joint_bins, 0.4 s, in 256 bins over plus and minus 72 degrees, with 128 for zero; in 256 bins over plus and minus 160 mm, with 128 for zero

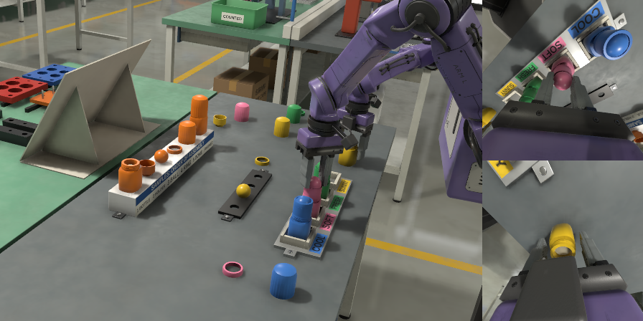R joints 81 81 84 137 -72 -97 19, 345 -265 38, 0 1 -100, 92 -38 0, 65. L joints 147 10 31 121 -26 -48 13, 403 101 105, 0 0 -100, 80 59 0, 35. Torso joints 704. Base. Camera 318 1276 682, 19 -88 -42, -96 -25 9

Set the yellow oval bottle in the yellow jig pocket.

129 127 129 128 130 126 130 96 130 129 129 128 130 126 128 135 128 128 128 128
